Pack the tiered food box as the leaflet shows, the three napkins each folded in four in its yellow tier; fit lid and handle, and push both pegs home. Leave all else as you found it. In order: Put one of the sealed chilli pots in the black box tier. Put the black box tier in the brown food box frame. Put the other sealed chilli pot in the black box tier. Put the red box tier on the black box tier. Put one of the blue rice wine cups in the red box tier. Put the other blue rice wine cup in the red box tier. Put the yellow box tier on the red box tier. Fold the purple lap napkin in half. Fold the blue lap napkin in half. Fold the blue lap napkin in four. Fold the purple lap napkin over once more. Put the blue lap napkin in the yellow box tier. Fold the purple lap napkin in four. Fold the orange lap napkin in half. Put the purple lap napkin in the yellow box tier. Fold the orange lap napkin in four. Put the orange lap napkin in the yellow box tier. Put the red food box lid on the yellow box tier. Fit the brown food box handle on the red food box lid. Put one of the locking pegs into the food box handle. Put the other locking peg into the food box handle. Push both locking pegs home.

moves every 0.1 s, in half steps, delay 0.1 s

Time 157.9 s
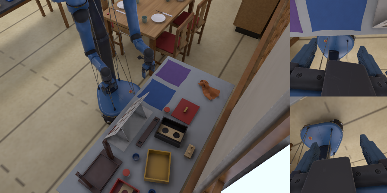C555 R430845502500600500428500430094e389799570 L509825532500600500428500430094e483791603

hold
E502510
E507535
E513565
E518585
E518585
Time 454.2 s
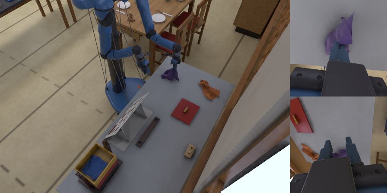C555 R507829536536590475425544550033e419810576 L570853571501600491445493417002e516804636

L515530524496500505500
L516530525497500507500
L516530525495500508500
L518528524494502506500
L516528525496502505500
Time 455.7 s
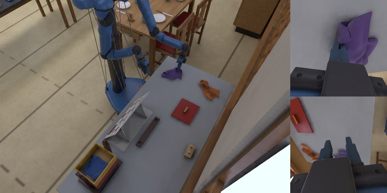C555 R507829536536590475425544550033e419810576 L583873591485596478447473420002e523804643

L513514520493500504500
L512512519495500503500
L511510517495500503500
L510510515
L507506512498500501500
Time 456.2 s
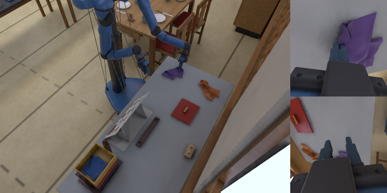C555 R507829536536590475425544550033e419810576 L587877596482594473448467421002e527803645

L503502505
hold
hold
hold
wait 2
R508508509499494503500
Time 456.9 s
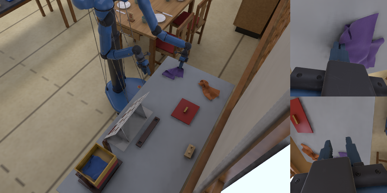C555 R507829536536590475425544550033e419810576 L588877597481594472448466422002e528803645

R518516522500488507500
R526522531501484509500
R535530537502480511500
R539536544501476513500
R543536549501474516500 L500500500498500501500
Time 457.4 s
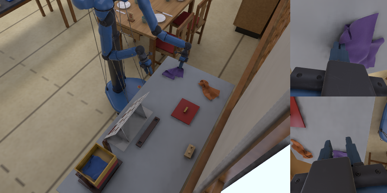C555 R513834542533592480417538540033e423810574 L588877597481594472448466422002e528803645

R543538549501472516500
R543538549502472515500
R544538551502472515500
R544538551502472515500
R543538549502472515500
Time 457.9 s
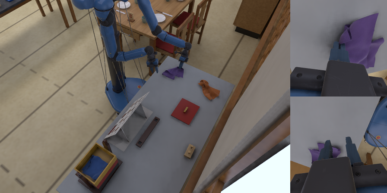C555 R527846557521597489404523514033e439811570 L588878597481594471448466422002e528803645

R544538548502472515500
R543540546502474515500
R539542544502476515500
R534542535503480512500
R529540527505486508500
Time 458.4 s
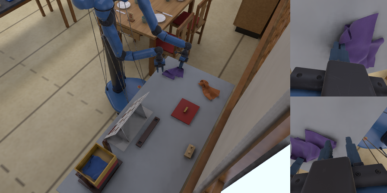C555 R539858569508599494401508490033e456809571 L588878597481594471448466422002e528803645

R520536521504492507500
R514530515503494505500
R512528511504494502500
R514526510504496502500
R514524510502496503500
